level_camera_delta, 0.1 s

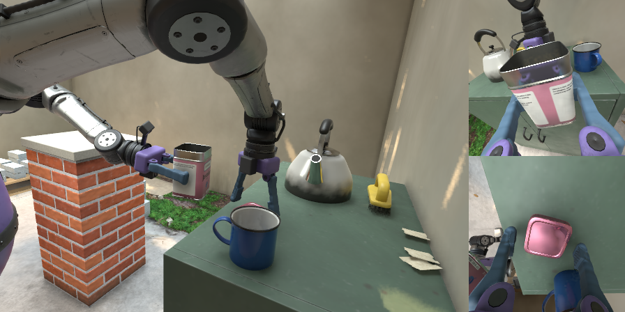R 65 265 557, 0 100 0, 73 0 -69, 100. L -91 205 589, 96 16 -23, -23 0 -97, 75. Camera 299, 2 26 96, 100 -7 0

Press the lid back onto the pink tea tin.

R500514500500500500500 L500500500500500500477
